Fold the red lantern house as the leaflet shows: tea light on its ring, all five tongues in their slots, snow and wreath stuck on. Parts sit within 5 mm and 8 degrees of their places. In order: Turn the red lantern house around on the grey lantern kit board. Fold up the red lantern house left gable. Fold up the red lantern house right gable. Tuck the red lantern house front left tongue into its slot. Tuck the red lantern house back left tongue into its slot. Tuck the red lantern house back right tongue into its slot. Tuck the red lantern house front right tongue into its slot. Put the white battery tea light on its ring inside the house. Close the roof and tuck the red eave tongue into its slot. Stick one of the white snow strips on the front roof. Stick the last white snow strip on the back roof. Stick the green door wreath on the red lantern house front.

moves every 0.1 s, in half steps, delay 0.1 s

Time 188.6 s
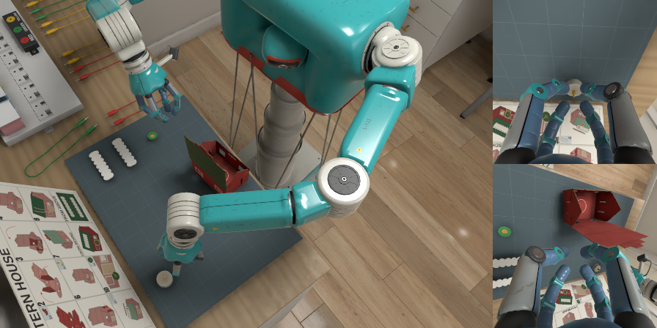C562 R461698390535588469499467406024t500481623i519500623m500519623r481500623e419683467 L469730312484598488598515488024t500519623i519500623m500481623r481500623e550670331

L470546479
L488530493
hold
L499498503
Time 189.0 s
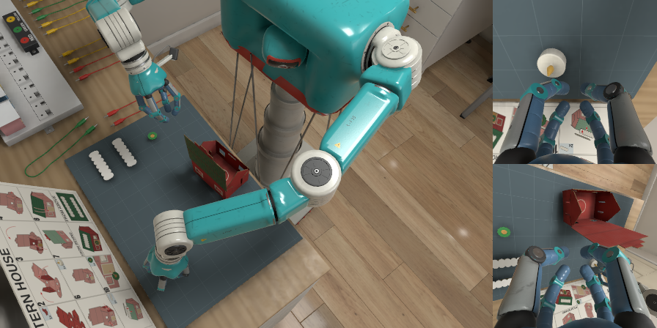C562 R461698390535588469499467406024t500481623i519500623m500519623r481500623e419683467 L462738306481597486597517485024t500519623i519500623m500481623r481500623e540675339

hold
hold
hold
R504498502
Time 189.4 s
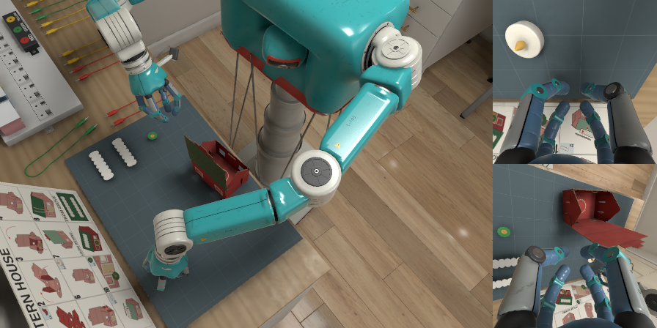C562 R461698390535588469499467406024t500481623i519500623m500519623r481500623e419683467 L462738307481597486597517485024t500519623i519500623m500481623r481500623e540675339

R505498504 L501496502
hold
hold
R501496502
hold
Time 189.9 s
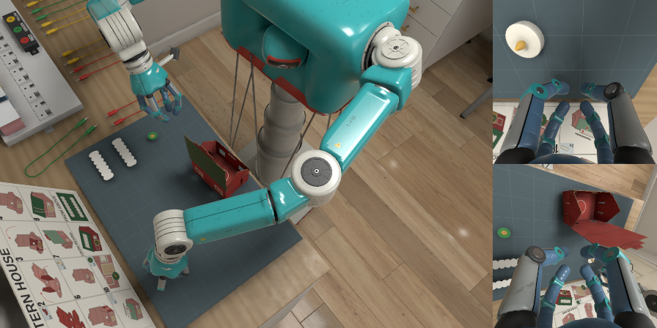C562 R461698390535588469499467406024t500481623i519500623m500519623r481500623e419683468 L462738307481597486597517485024t500519623i519500623m500481623r481500623e540675339

L502494513502498499500
L506492534506492494500
L509488557509486489500
L511488574512480485500
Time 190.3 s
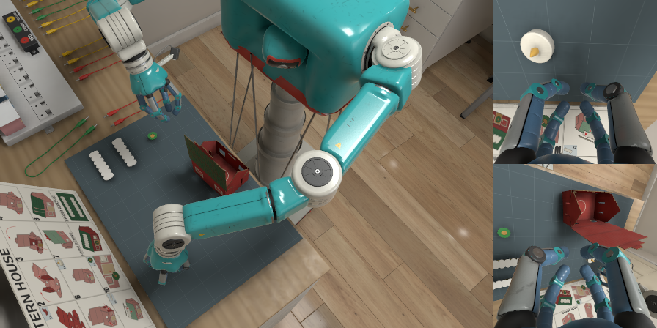C562 R461698390535588469499467406024t500481623i519500623m500519623r481500623e419683467 L463737312484598488598514489024t500519623i519500623m500481623r481500623e540675338

L510490577512480485500
L509492564509486489500
L507494539507492493500
L504496517
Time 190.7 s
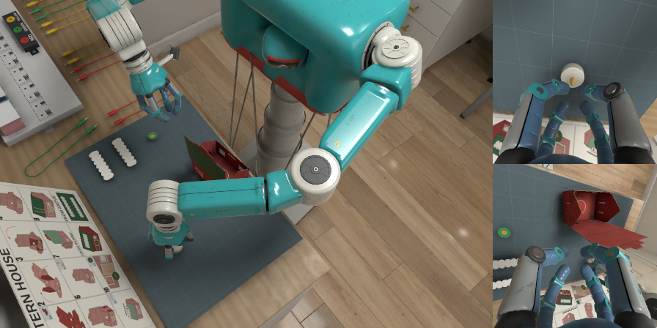C562 R461698390535588469499467406024t500481623i519500623m500519623r481500623e419683467 L465736326495600494600505502024t500519623i519500623m500481623r481500623e539674339

hold
hold
hold
L503512501t500495500i495500500m500505500r505500500e500500500
L503524501
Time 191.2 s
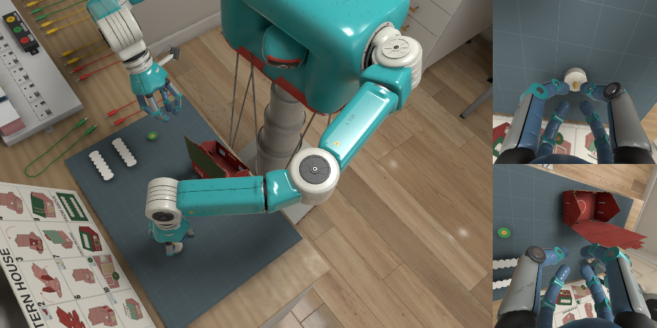C562 R461698390535588469499467406024t500481623i519500623m500519623r481500623e419683467 L465736327495600495600505503024t500519623i519500623m500481623r481500623e539674339

L503526501t500495500i495500500m500505500r506500500
L501522502t500495500i494500500m500506500r506500500
L501514502t500495500i494500500m500505500r506500500
L501506502t500495500i494500500m500506500r506500500
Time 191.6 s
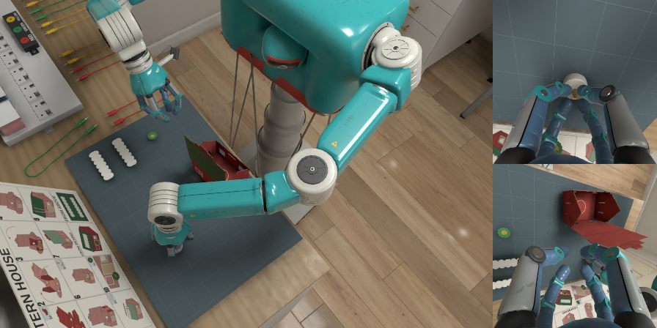C562 R461698390535588469499467406024t500481623i519500623m500519623r481500623e419683467 L465741327495600495600505503013t500513623i513500624m500486623r487500624e539676340

Lt500495500i494500500m500506500r506500500
Lt500499500i494500500m500506500r503500500
Lt500498499i496500498m500503498r504500498
Lt500494496i491500494m500508494r510500494
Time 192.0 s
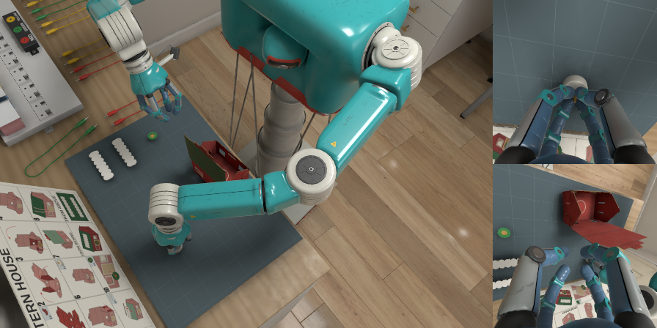C562 R462698390535588469499467406024t500481623i519500623m500519623r481500623e419683467 L465742327495600495600505503005t500509624i509500625m500491625r491500625e538677340

Lt500491495i488500492m500511493r513500492
Lt500493496i490500494m500509495r511500494
Lt500494497
hold
Lm500509495
hold
L501492502i490500494r511500494
L503468501i489500494m500510495
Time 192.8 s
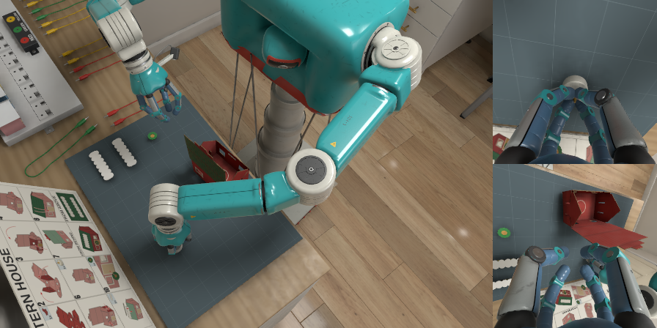C562 R461698390535588469499467406024t500481623i519500623m500519623r481500623e419683467 L465742327495600495600505503003t500508623i508500624m500492623r492500624e538677340

L507436503t500493496
L528416510
L555410521
L584426528
